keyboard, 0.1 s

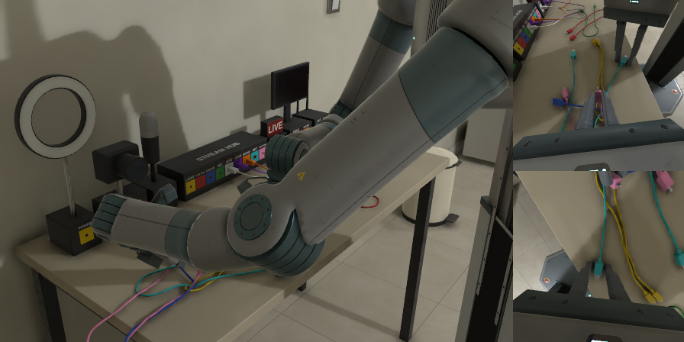R 46 651 952, -5 100 -1, -23 0 97, 34. L -119 618 908, 45 71 53, 77 -1 -64, 15. Base. Camera 1425, 0 41 91, 100 0 0

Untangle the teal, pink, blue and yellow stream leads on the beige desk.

L> x3
